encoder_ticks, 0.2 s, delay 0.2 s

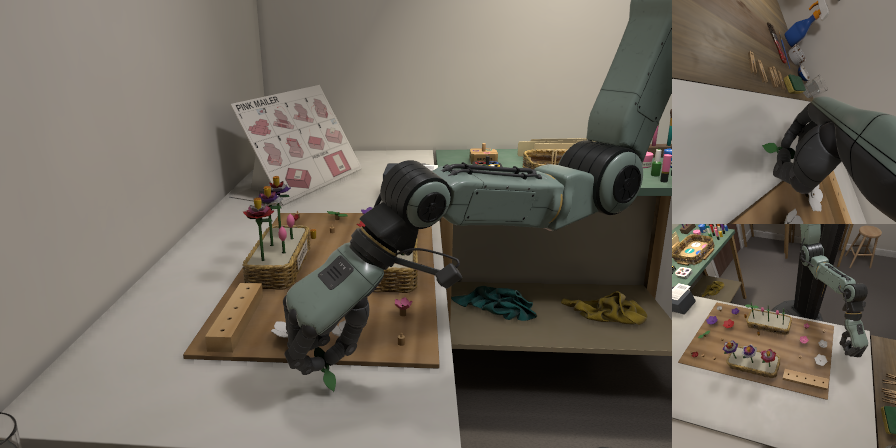R joints -72 19 83 -12 -64 -8, 307 597 816, 27 -6 -96, 23 97 0, 0, tips 22 44 129, 25 66 131, 8 53 81, -13 51 71. Torso joints 664. Base. Camera -197 1060 1261, 67 -66 -34, -72 -70 -4
1224,2266,2993,1917,1324,1954,0,22,44,129,25,66,131,8,53,81,-13,51,71,664,0,0,2048

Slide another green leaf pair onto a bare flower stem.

1147,2264,2965,1685,1337,2006,0,24,47,127,25,64,129,8,53,82,-13,50,72,664,0,0,2048
